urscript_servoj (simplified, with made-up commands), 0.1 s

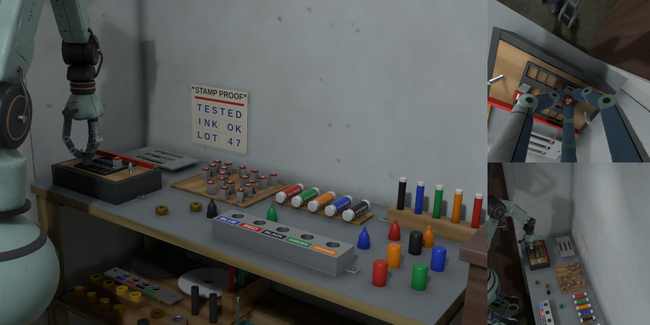R joints -40 16 122 -9 35 -52, 283 255 93, -2 0 -100, -15 99 0, 14, tips 0 -14 146, 13 7 146, -13 8 146. Torso joints 239. Base. Camera -409 -1071 517, 65 70 -29, 74 -68 1
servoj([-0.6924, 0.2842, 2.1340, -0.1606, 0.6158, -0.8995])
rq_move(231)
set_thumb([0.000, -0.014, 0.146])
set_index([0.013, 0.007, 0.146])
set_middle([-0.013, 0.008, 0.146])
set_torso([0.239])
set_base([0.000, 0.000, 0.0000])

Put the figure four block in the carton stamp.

servoj([-0.6905, 0.2838, 2.1365, -0.1601, 0.6126, -0.9009])
rq_move(255)
set_thumb([0.000, -0.005, 0.141])
set_index([-0.001, 0.000, 0.139])
set_middle([0.001, 0.001, 0.139])
